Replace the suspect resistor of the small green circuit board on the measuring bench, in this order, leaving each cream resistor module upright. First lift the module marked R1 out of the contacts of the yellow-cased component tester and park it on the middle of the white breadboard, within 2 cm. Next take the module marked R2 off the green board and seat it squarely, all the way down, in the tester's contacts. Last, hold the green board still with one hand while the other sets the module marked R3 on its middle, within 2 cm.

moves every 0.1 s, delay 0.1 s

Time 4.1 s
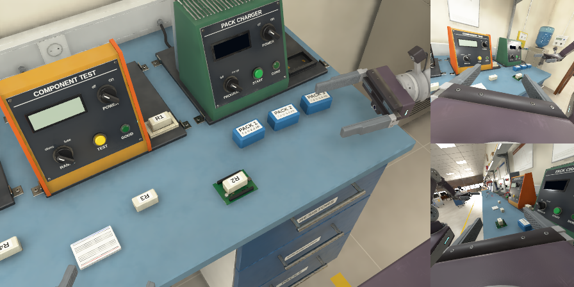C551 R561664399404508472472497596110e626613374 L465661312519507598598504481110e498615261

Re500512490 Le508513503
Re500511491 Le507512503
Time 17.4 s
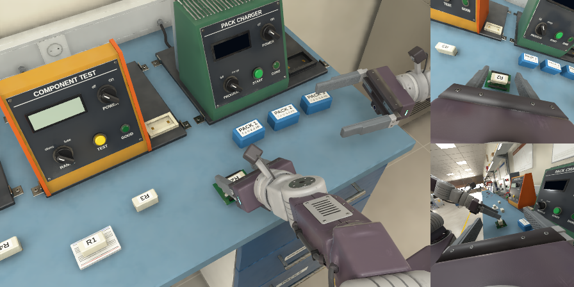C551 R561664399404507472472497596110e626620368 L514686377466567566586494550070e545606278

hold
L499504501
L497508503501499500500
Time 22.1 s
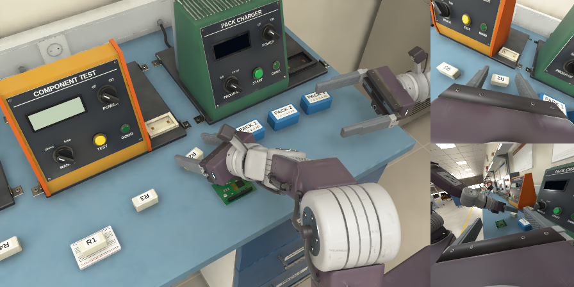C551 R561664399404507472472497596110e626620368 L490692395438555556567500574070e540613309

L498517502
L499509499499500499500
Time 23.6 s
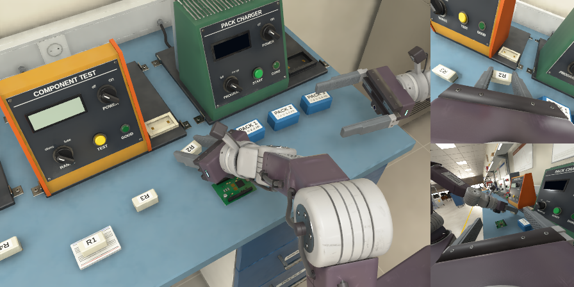C551 R562664399404507472472497596110e626620368 L488689396442556559571500570049e538612307

L491490504498514498500
L489493507497515498500
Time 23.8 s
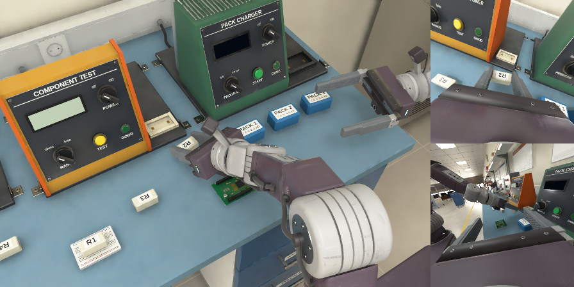C551 R561664399404507472472497596110e626620368 L486687397449557564578500563049e536611304

L486495513498514499500
L484497518500510499500
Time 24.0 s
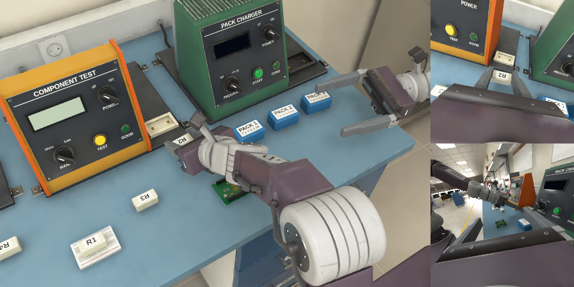C551 R561664399404507472472497596110e626620368 L483687400456559568584500554049e534612304

L484498521501505500500
L488498518502501501500
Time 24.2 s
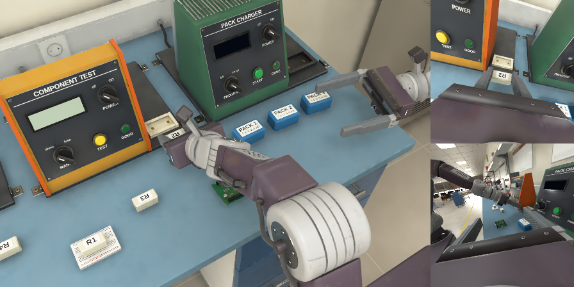C551 R561664399404507472472497596110e626620368 L479687404460559570586500550049e531614307

hold
L500497502
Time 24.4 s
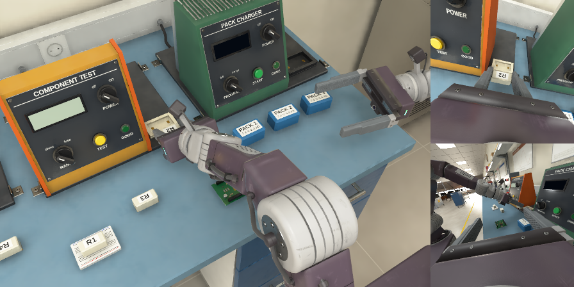C551 R561664399404507472472497596110e626620368 L478687407459559570586500551049e530615309

hold
hold
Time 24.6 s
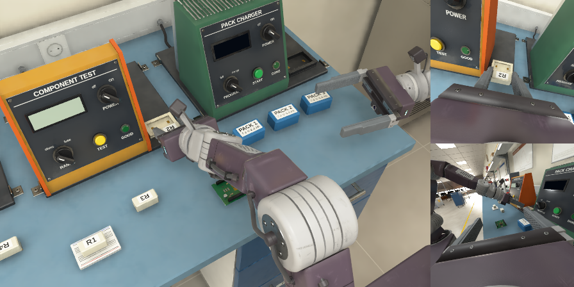C551 R561664399404507472472497596110e626620368 L478686407459558570586500551049e530615309

L493501511501500501500
L486502523502500501500
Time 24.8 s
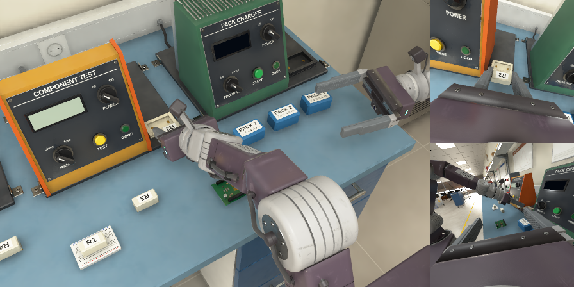C551 R561664399404507472472496596110e626620368 L477686409459558571586500551049e529616311

L483503529502500501500
L484502527502500501500
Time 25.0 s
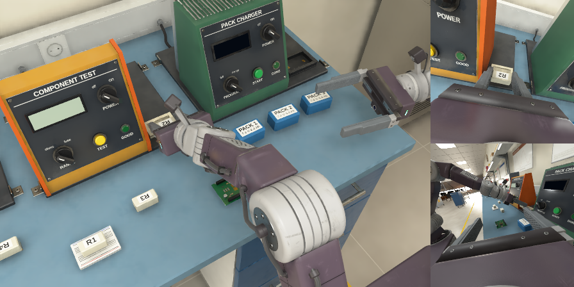C551 R561664399404507472472497596110e626620368 L473688415458556571586500550049e526619316

L490503518
L495505509
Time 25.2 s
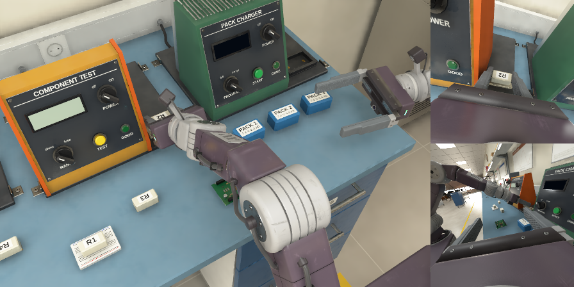C551 R561664399404507472472497596110e626620368 L471689419458556572586500550049e524622319

L499508503499500499500
L500509501498500499500
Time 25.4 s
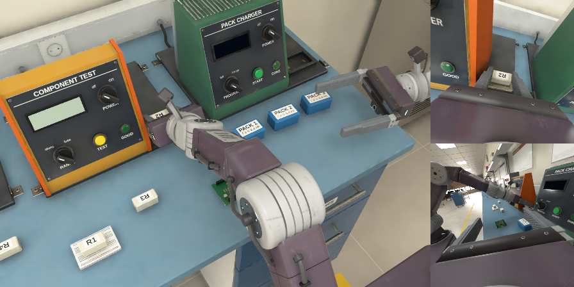C551 R561664399404507472472497596110e626619368 L470690420458556572586500550049e524623320

L500506500
L500502499
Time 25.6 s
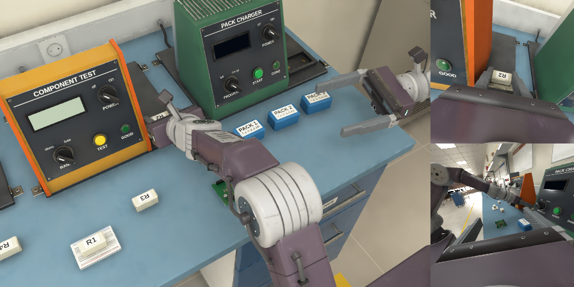C551 R561664399404507472472497596110e626620368 L470693420459557571586500550049e524624321

hold
hold
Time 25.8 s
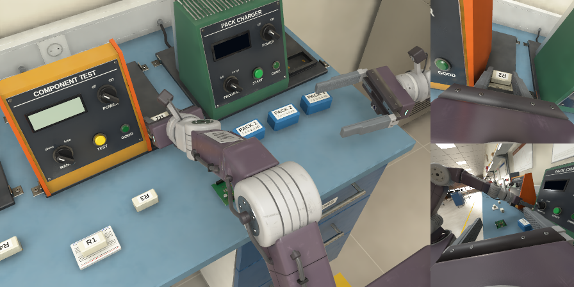C551 R561664399404507472472497596110e626620368 L470693420459557571586500550049e524624321

hold
L500499499500500500512
hold
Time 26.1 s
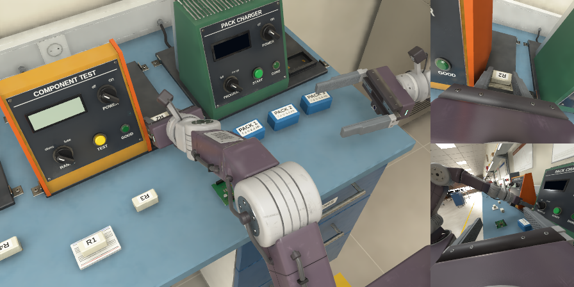C551 R561664399404507472472497596110e626620368 L470693420459557571586500550049e524624321

hold
hold
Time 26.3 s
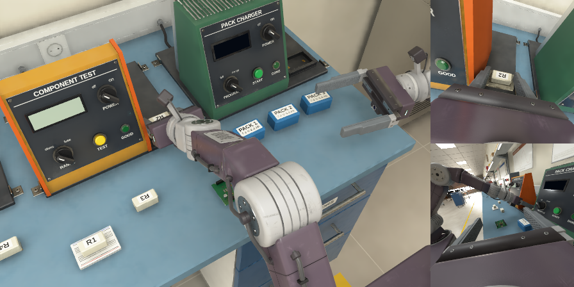C551 R561664399404507472472497596110e626620368 L470693420459557571586500550061e524624321

R494503496501499498495 L503494493
R483510491502497494500 L509486482
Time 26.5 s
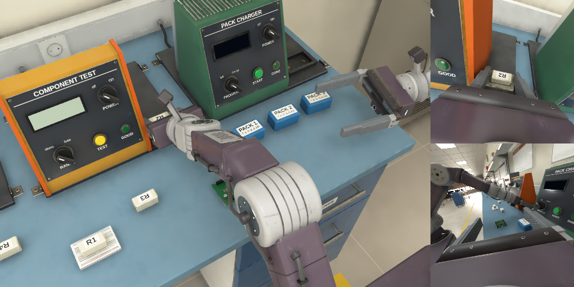C551 R561664399404508472472497596110e626619368 L470693420459557571586500550061e524623320

R473517486503495490488 L516482471499500499500
R467521483505494487500 L522486462498500498500
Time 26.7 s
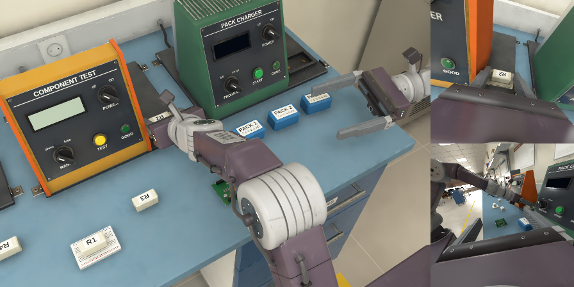C551 R557667397406513469469497595098e622619367 L473689416459557571586500551061e527619315

R464524483505493486493 L522492455496500498500
R463525482505493486500 L517497450495500498500
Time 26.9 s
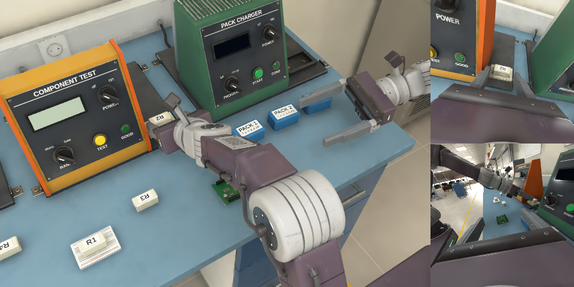C551 R549672394409523465463497593091e618619366 L477686407459559570586500551061e531614307

R463525483505493486493 L505502448495500497504
R463524483505493486500 L490506448496500497500
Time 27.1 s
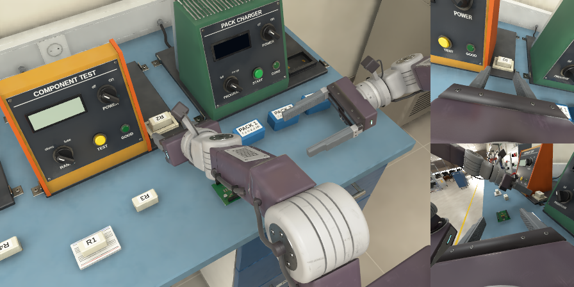C551 R541678390414533461458498591084e613619366 L480685397460561568586500550061e533610300

R466522484505494488496 L479508449496500497507
R472519487504496491500 L474509450
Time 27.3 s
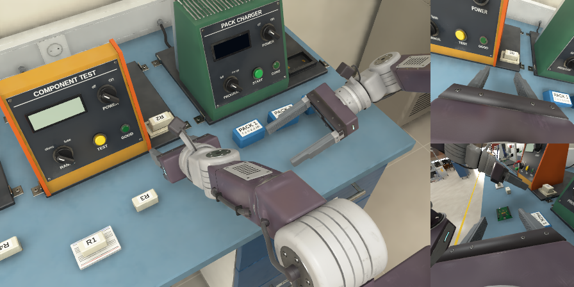C551 R535681387419541458454499589084e610620366 L478685389461563567586500550065e533609297

R482513491503498494500 L476508454498500499500
R492505495 L480505461
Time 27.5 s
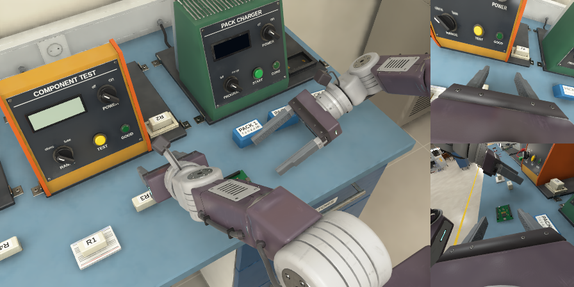C551 R529686385423547456450500587080e606621365 L473686379462565566586499550068e533608292

L487503472498499500500
R501499500500500500500
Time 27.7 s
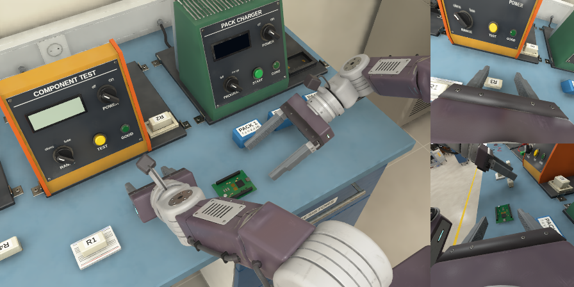C551 R527687383425550457450500587080e604621365 L467688369462565566587499550068e533608289

L499501497499499500503
hold
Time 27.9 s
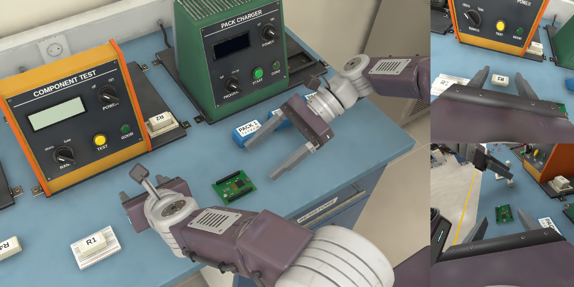C551 R527687384425550456450500586080e604621365 L467688367462566565586500551068e533608289

L501500499500500500500
hold
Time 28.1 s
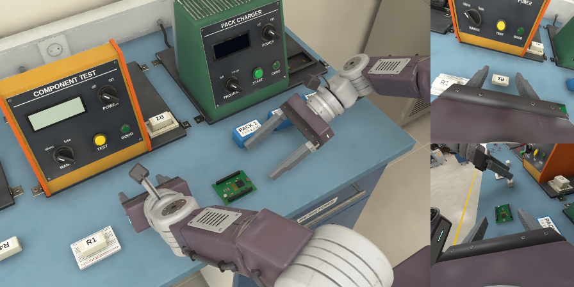C551 R527687384425550456450500586080e604621365 L466688368462566565586500551071e533608289

hold
hold
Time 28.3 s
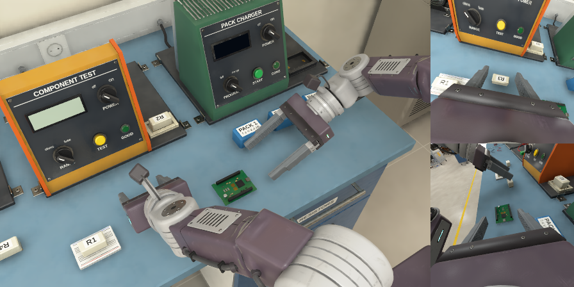C551 R527687384425550456450500586080e604621365 L467688367462566565586500551071e533608289

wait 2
R501499499
hold
L501498499
R501499499
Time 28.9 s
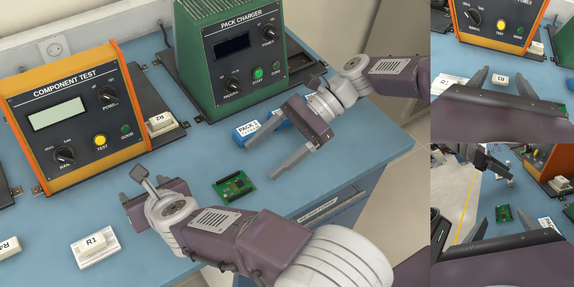C551 R527687384425550456450500586080e604621365 L467688367462566565586500551071e533608289

hold
hold
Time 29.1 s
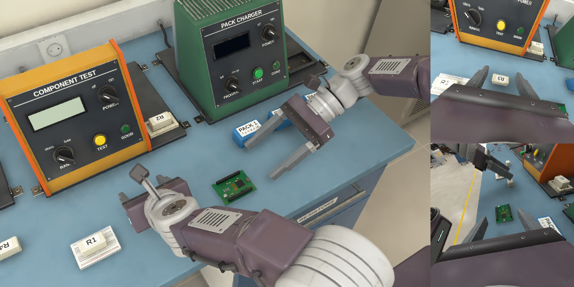C551 R527687384425550456450500586080e604621365 L467688367462566565586500551071e533608288

R494508495 L500505502
R487517491501500499500 L499511505501500501500
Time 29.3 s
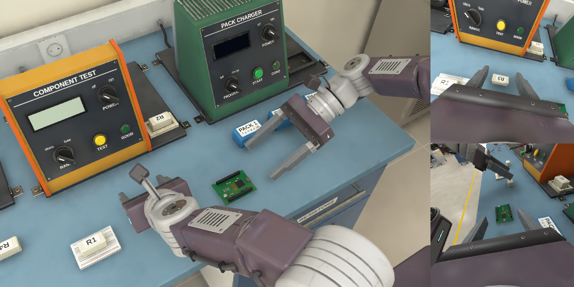C551 R526689383425550456450500586080e604622365 L467689368462566565586500551071e532608289

R485520490 L499514505502501501500
R487518491501500499500 L499513503503501502500
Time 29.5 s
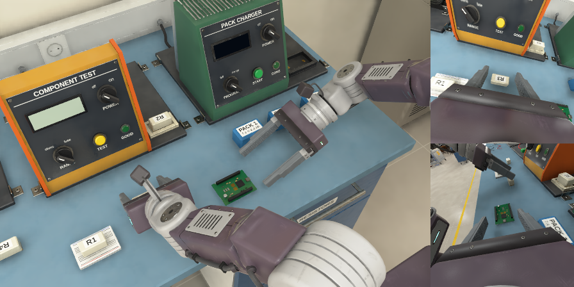C551 R522693381426551457450500586080e601623365 L466692369462565566586500550071e530609291

R492515493 L501512501503500502500
R496511496 L500509500503499502500
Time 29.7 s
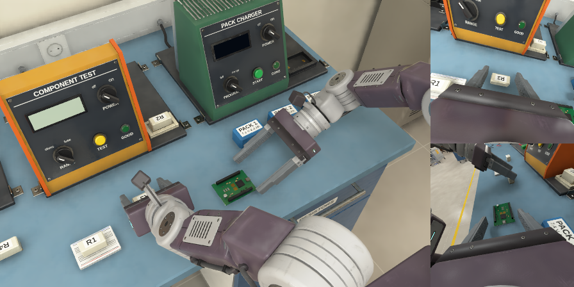C551 R520697379426552457449500586080e599624366 L466695370461563567586500550071e528609293

R498506498500500500500 L500505499
hold
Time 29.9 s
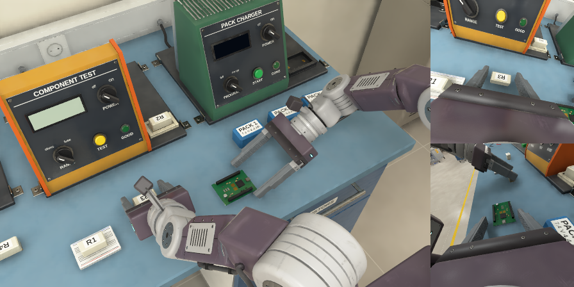C551 R520698379426551457450500586080e599624366 L466696370460562568586500551071e528609293

hold
hold
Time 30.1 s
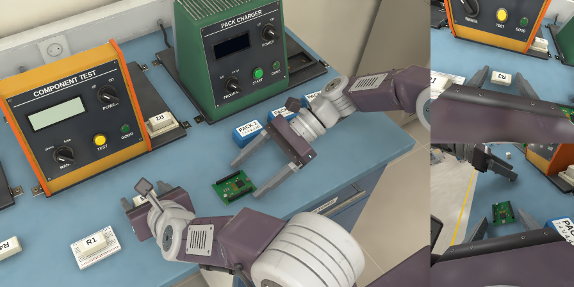C551 R519698379426552457449500586080e598625366 L466697369460562568586500551071e527610293

R501499500500500500460 L501499500500500500460
R501499500500500500460 L501499500500500500460
R501499500500500500460 L501499500500500500460
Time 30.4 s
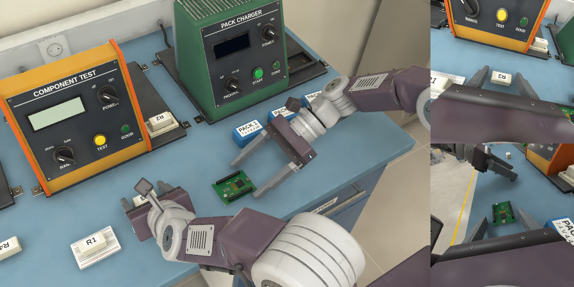C551 R519698379426552457449500586059e598625366 L466697370460562568586500551059e527610293

R501499500500500500490 L501499499500500500460
R501499499500500500490 L501499499500500500490
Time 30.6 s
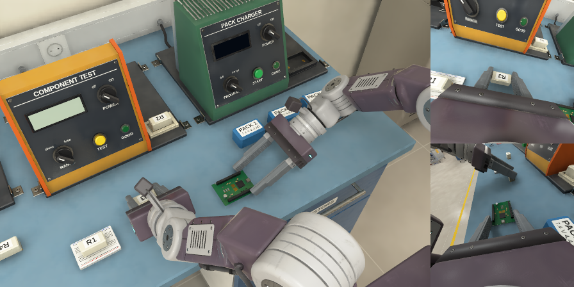C551 R520698379426552456449500586059e598625366 L466697369460562568586500551049e528610293

R501499499500500500490 L501499499500500500490
L501492500501500501490
L502478500502500502500
